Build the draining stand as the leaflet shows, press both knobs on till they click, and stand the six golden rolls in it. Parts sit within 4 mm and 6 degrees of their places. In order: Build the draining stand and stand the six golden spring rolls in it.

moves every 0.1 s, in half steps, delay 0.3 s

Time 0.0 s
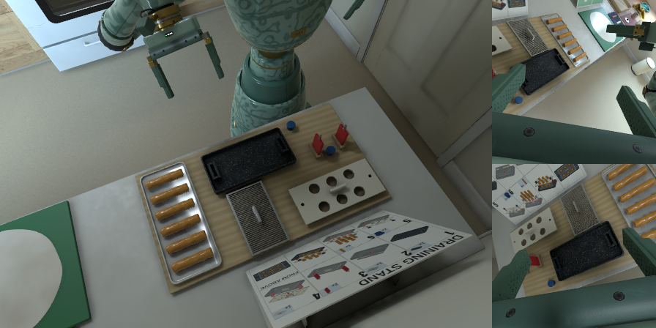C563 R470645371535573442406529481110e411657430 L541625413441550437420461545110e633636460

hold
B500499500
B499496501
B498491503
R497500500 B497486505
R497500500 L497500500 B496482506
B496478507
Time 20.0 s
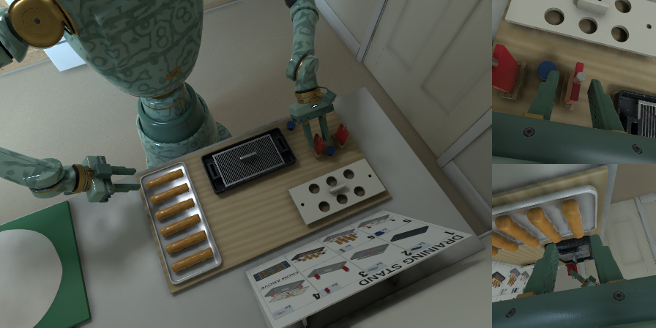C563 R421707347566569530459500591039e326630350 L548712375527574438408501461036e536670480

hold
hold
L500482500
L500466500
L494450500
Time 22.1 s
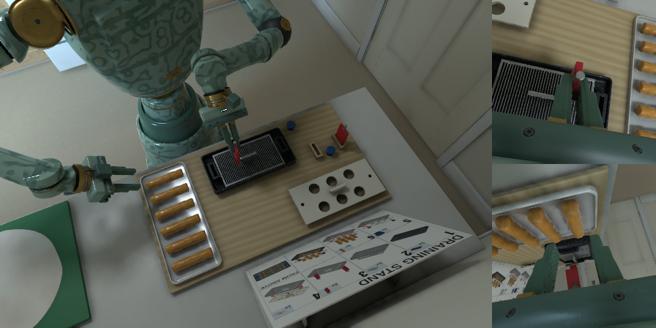C563 R421707346566569530459500591039e326630350 L484695359527574438408500460007e514676444

L475516496
hold
L497502500
hold
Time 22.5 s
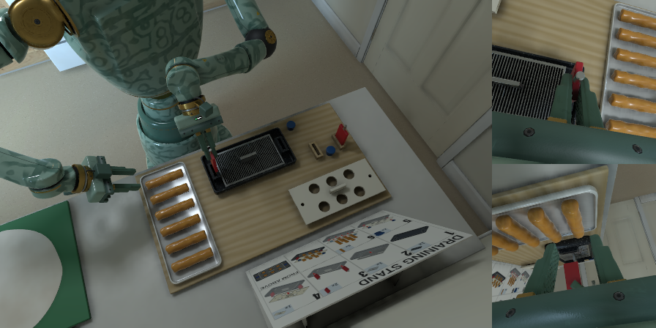C563 R421707346566569530459500591039e326630350 L473698356527574438408500460007e507677439

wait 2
L499508501
L499518501501500499500
L501524501
L501522501
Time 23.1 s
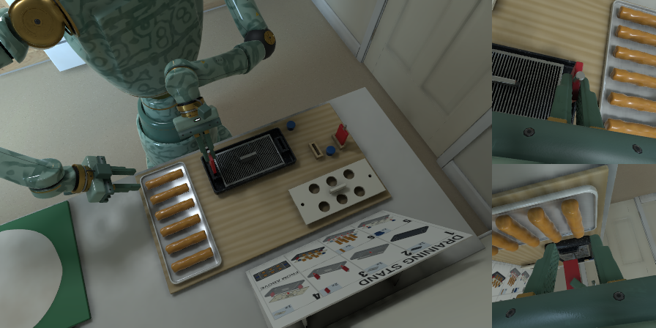C563 R421707346566569530459500591039e326630350 L472698356527574438408500461007e506678439

L501518501
L500512500
L500510500
L500510500
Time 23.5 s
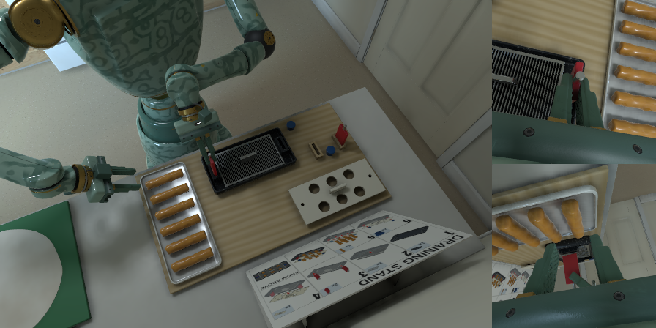C563 R421707346566569530459500591039e326630350 L472703356527574438408501461007e506679440

hold
hold
hold
L500512500
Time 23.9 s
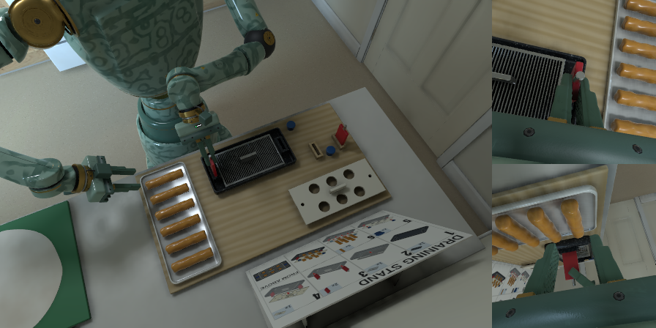C563 R421707346566569530459500591039e326630350 L472705356527574438408501461007e506679440

L500522500
L500524500
L500520500
hold
hold
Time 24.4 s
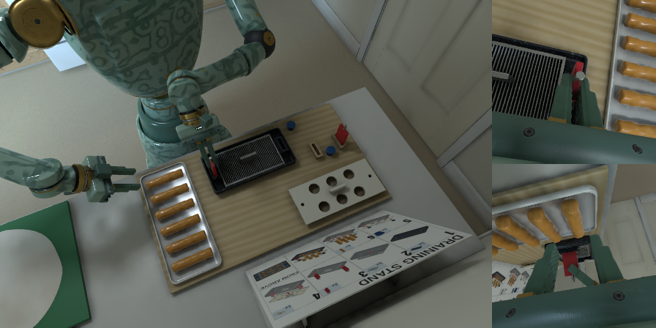C563 R421707346566569530459500591039e326630350 L472708356527574439408501461007e506680441

hold
L500502500500500500525
hold
hold
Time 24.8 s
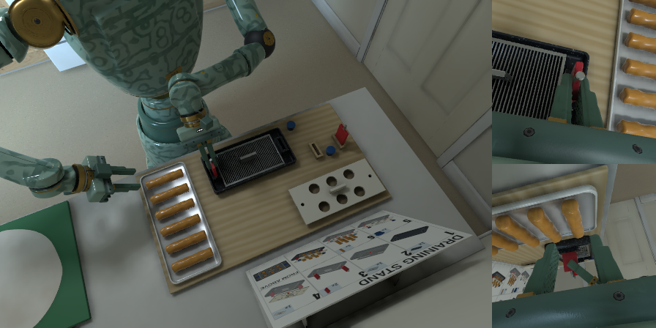C563 R421707346566569530459500591039e326630350 L472710356527574438408501461007e506680441

hold
hold
hold
hold
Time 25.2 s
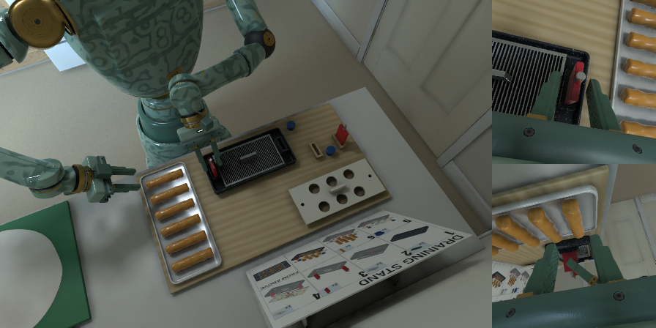C563 R421707346566569530459500591039e326630350 L473711356527574438408501461032e506680441

L498484507
L495466515
L492444521
L492432524
L509438525
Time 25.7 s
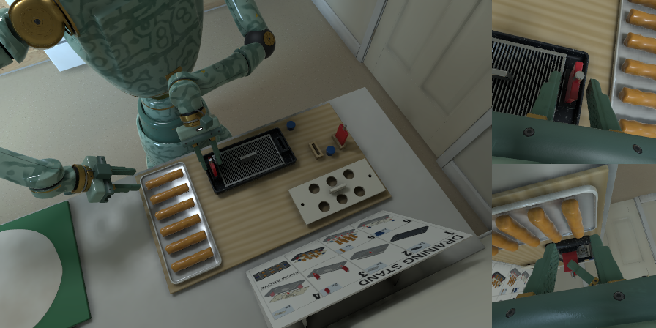C563 R421707346566569530459500591039e326630350 L472708357527574438408501461032e506680441

L534454526
L568470530e544496536
L593480534501500499503e562492554
L606490536
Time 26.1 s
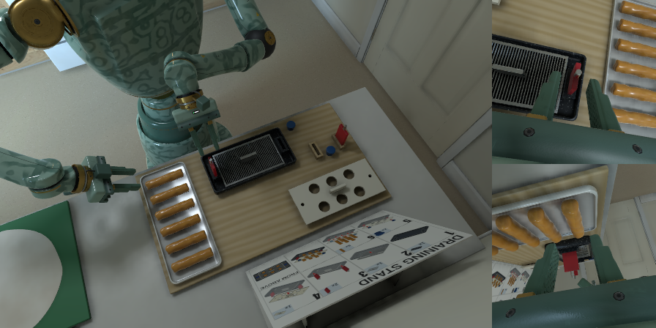C563 R421707346566569530459500591039e326630350 L473696362527574438408501461032e506680441

L610494535500500500500
L612498534
L613500533
L612504531
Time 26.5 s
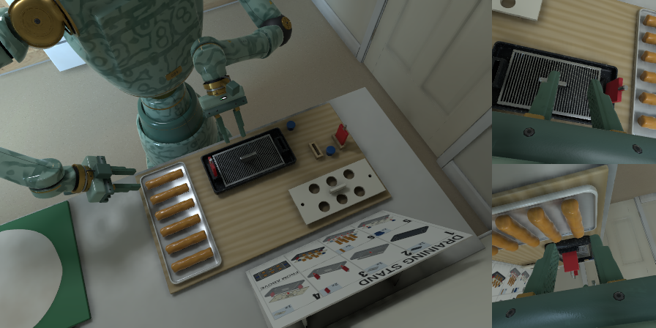C563 R421707346566569530459500591039e326630350 L492692369527574438408501461035e518678451

L612506531
L612508531
L610508530
L610512530
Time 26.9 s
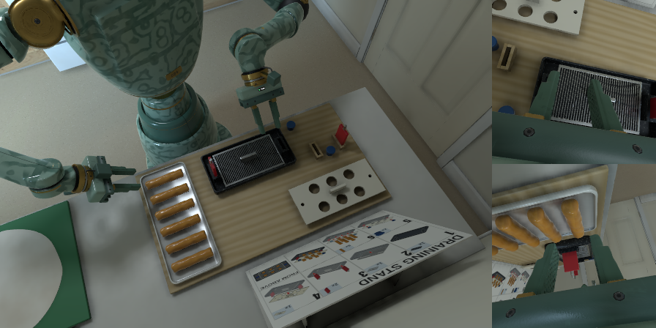C563 R421707346566569530459500591039e326630350 L518693376527574439408501461035e534671472

L609514528499498501500e514484555
L611516527e509486546
L606522525
L593524519500500500500
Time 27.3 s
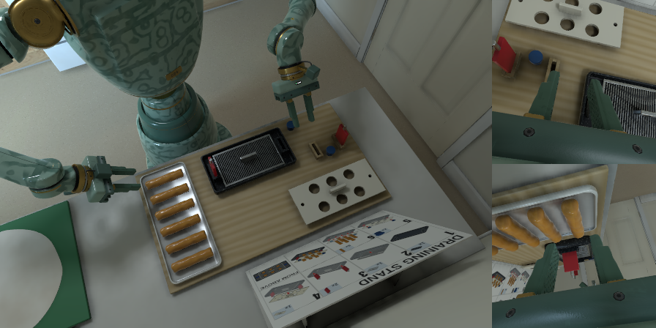C563 R421707346566569530459500591039e326630350 L539695382527574439408501461035e538667483

L574524514
L548522505
L525518501
L510510499
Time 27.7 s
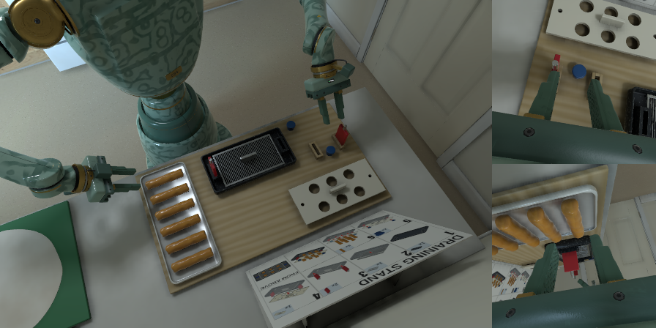C563 R421707347566569529459500591039e326630350 L560700386527575439408501461035e540664491

hold
hold
L497500500
hold
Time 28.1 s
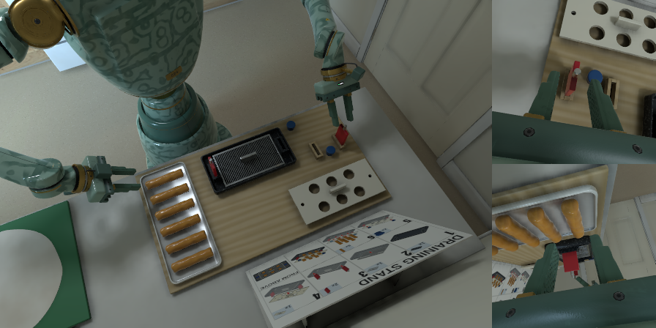C563 R421707346566569530459500591039e326630350 L565703386527574439408501461035e540664491

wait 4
L499498501
hold
hold
L500498500
hold
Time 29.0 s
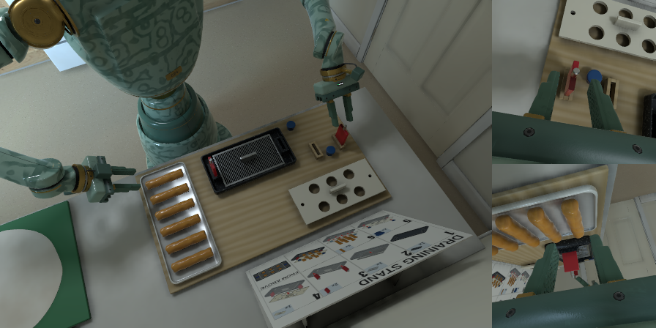C563 R421707346566569530459500591039e326630350 L565703386527574439408501461035e540664491

L500500500
L502510496
L503522492
L505530487
L508534488
L503528489
L502520493
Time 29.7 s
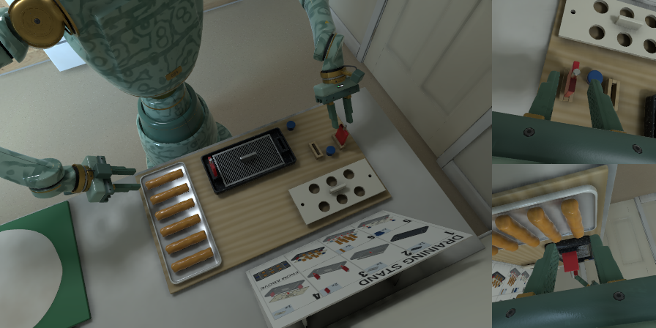C563 R421707346566569530459500591039e326630350 L565705385527574439408501461035e539665489

hold
hold
hold
L500500500501500499465
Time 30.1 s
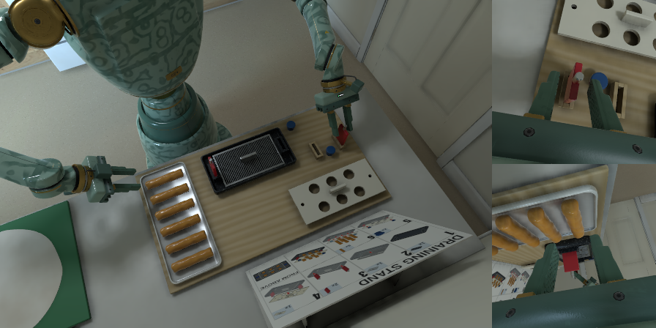C563 R421707346566569530459500591039e326630350 L566711383527574439408501461035e538668487

hold
L499498501500500500500
hold
hold
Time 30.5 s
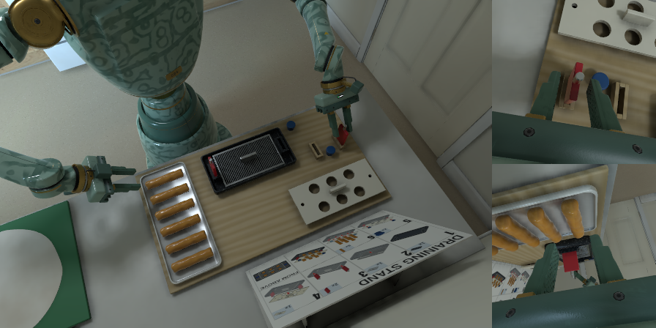C563 R421707346566569530459500591039e326630350 L566711383527575439408502461017e538668486

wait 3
L500482500
L499464501
L492446500
L482440498
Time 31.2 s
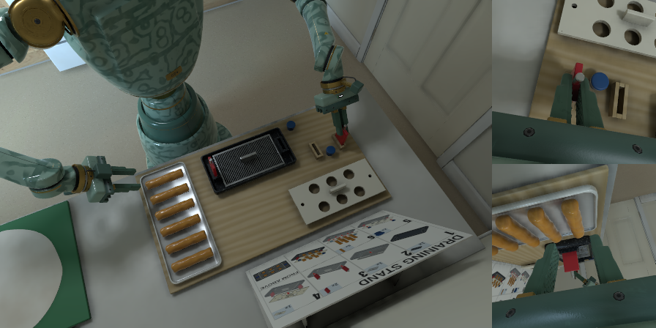C563 R421707346566569530459500591039e326630350 L566711383527574439408502461007e538668487

L454444493
L424454491
L400468488
L392476488
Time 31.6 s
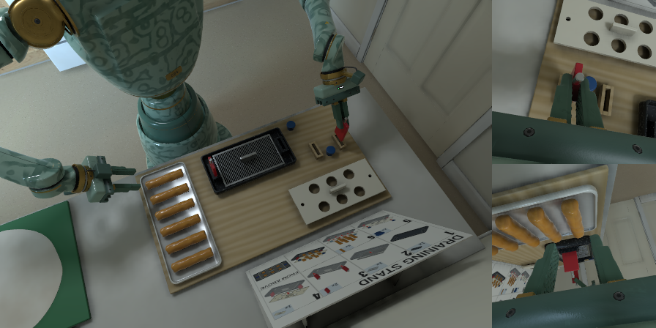C563 R421707346566569530459500591039e326630350 L564700383528574439408502460007e540664487

L387486486500502500500e486524467
L390494486
L402506487
L421512490
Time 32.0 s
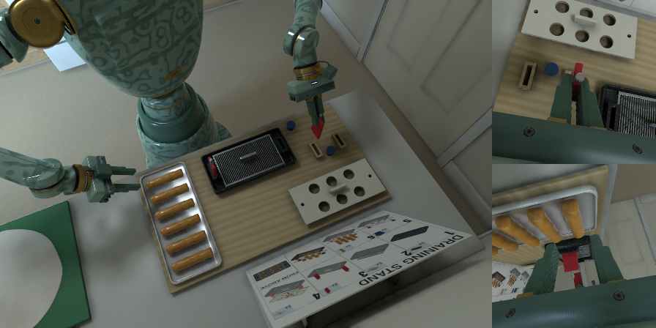C563 R421707346566569530459500591039e326630350 L543694380527574439408501460007e539665484

L446518495
L473518497
L489512499
hold
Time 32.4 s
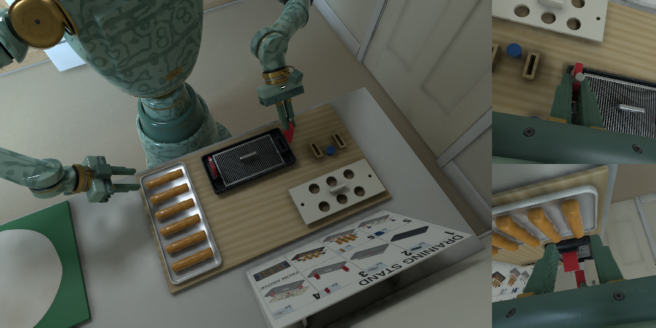C563 R421707346566569530459500591039e326630350 L524696378527574438408501461007e535670477

hold
hold
hold
L500508500
L500518500
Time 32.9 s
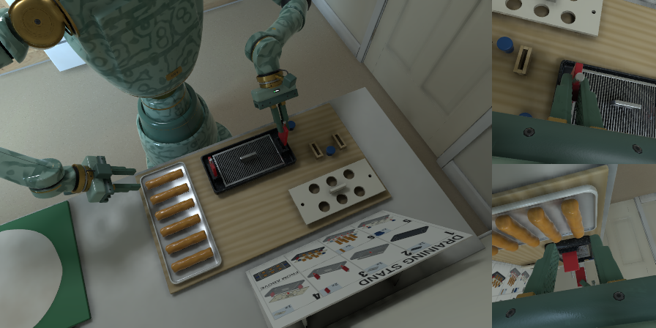C563 R421707346566569530459500591039e326630350 L522698377527574439408501461007e534672476

L499524501
L499522501
L500518500
L500514500
L499510501
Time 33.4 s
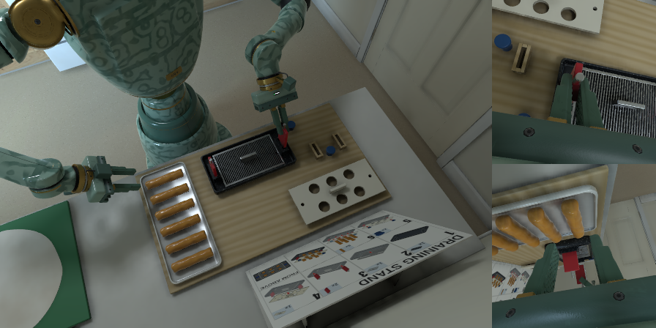C563 R421707346566569530459500591039e326630350 L522702377527574439408501461007e533674477

L499510501
hold
L500500500
hold
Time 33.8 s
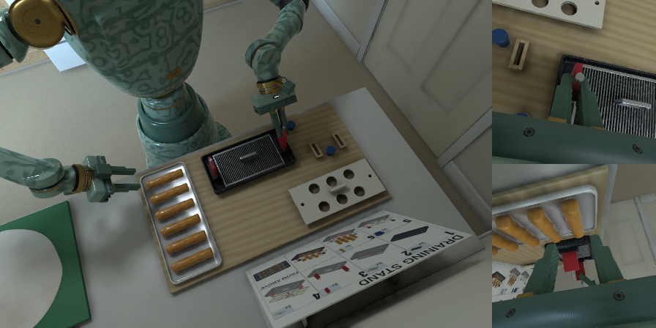C563 R421707346566569530459500591039e326630350 L522704377527574439408501461007e533675477

hold
L500512500
L500522500
L500526500
L500518500
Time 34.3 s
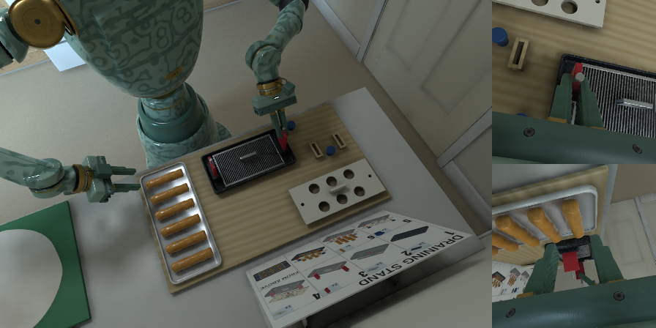C563 R421707346566569530459500591039e326630350 L522705377526574439408501461007e532675477

L500510500
hold
hold
L500502500500500500525
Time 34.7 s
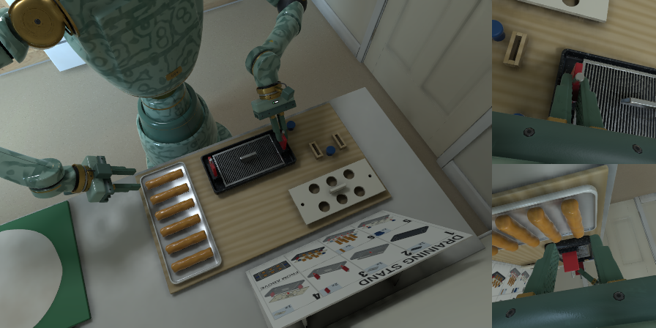C563 R421707346566569530459500591039e326630350 L522710377526574439408501461007e531676478

hold
hold
hold
hold
hold
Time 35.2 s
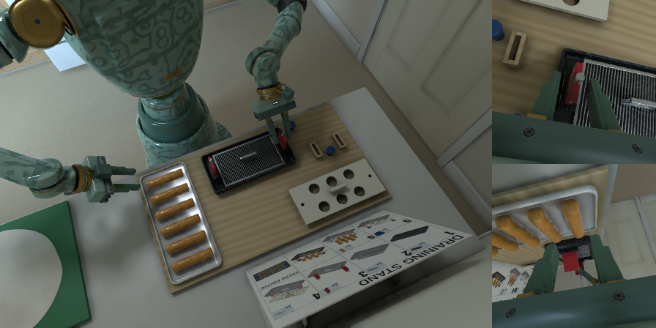C563 R421707346566569530459500591039e326630350 L522710377527574439408501461032e531676478

L498484507
L496466514
L493440519
L495424521
L505426509e515474492
L523440490
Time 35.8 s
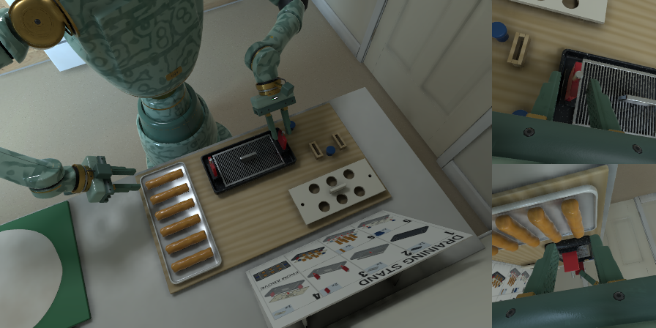C563 R421707346566569530459500591039e326630350 L521703380526574438408501461032e533674479

L544462465
L562484446500500500509
L570504434
L576518429497500500525
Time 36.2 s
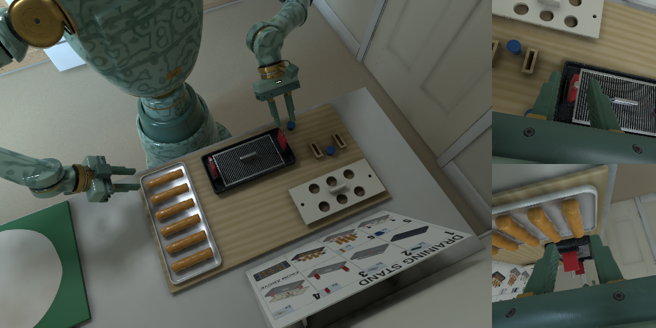C563 R421707346566569529459500591039e326630350 L526691378527574439408501461032e536669476

L574530427
L573538429497500500506
L569546430
L564550434
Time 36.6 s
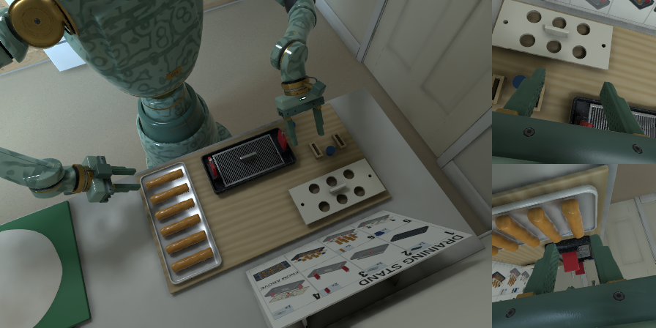C563 R421707346566569529459500591039e326630350 L541694363527574439408501461066e535666467

L552548445
L539544457
L525534472
L513524485
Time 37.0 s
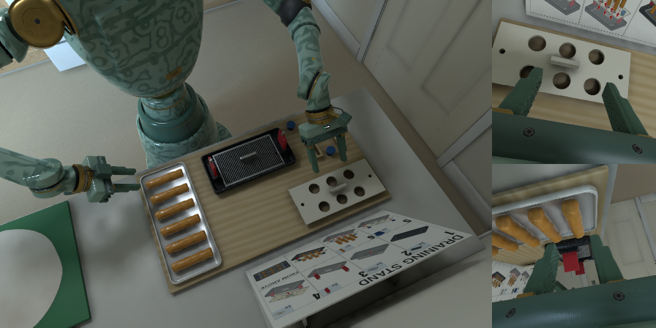C563 R421707346566570529459500591039e326630350 L555704349526574438408501461072e530665454

L506512495
hold
L500500500499500499500
hold
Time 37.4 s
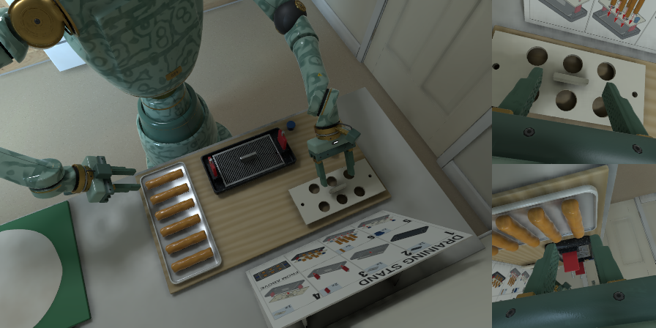C563 R421707346566569530459500591039e326630350 L559709345527574438408501461072e527665449

hold
hold
L502510496
L505522490
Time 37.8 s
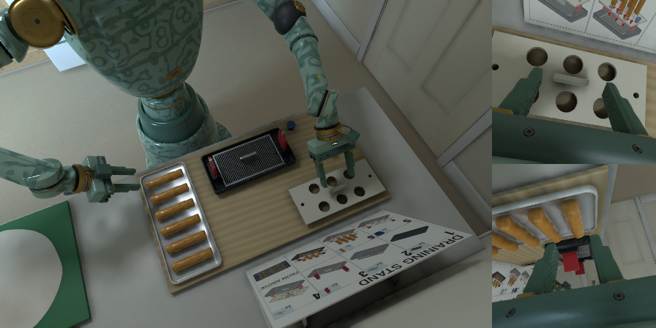C563 R421707346566569530459500591039e326630350 L559710345527573438408501461072e527665448

L508530488
L506532486499498499500
L505526490
L503518494
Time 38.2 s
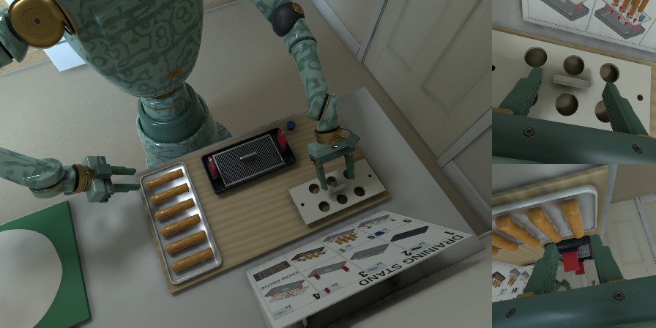C563 R421707346566569530459500591039e326630350 L560713343527573438408501461072e526665447

L500508497
hold
hold
L501500501
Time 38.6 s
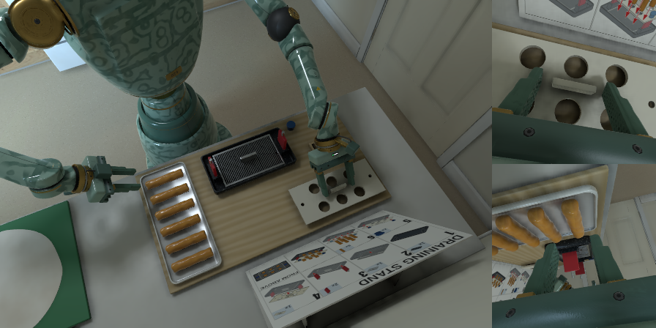C563 R421707346566569530459500591039e326630350 L561718341528573437408502461072e522665443

L501500501500500500460
L500498500500500500460
L499498501500500500460
L499498501500500500490
L500498500500500500490
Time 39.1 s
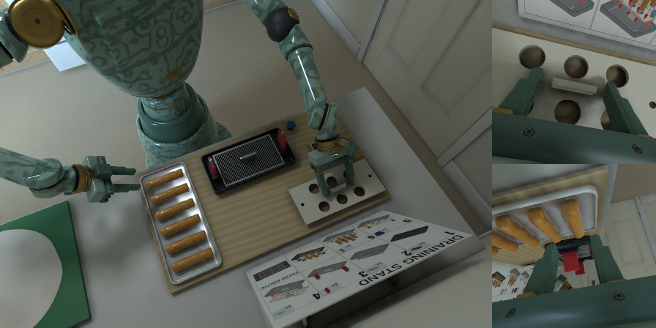C563 R421707346566569530459500591039e326630350 L561718341528573437408502461052e522665442

L500498500500500500490
hold
hold
hold
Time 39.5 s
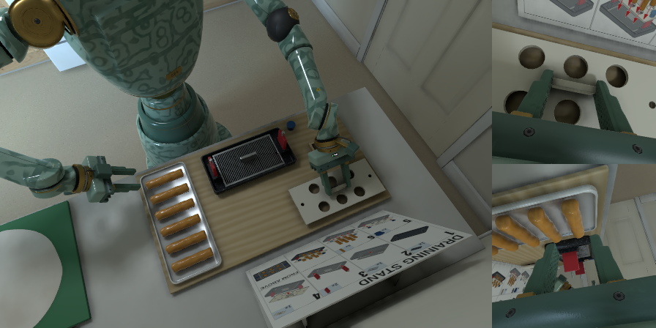C563 R421707346566569530459500591039e326630350 L561718341528573438408502461049e522665442

hold
L499484501
L496466501
L483444508
L462430515
L441430527
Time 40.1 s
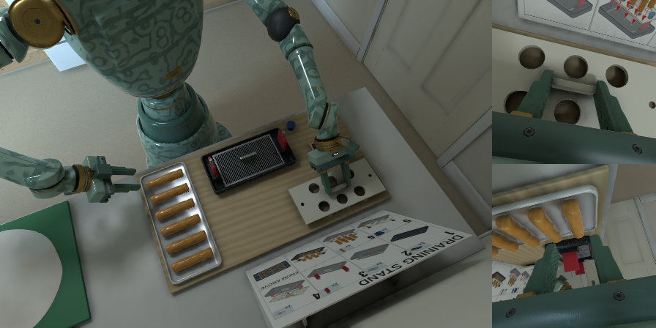C563 R421707346566569530459500591039e326630350 L560715341528573438408502460049e523665443

L423438532
L413450535
L406458536e504520526
L403466539e498522518
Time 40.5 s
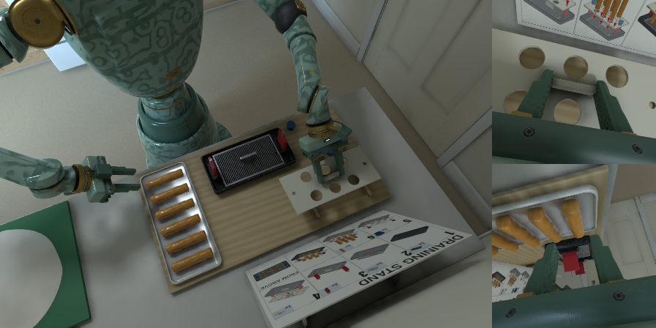C563 R421707346566569530459500591039e326630350 L551703345529573437408502460049e527665449

L402470538e494520511
L400476539e488518505
L400480539e484520501
L400486539e479522495
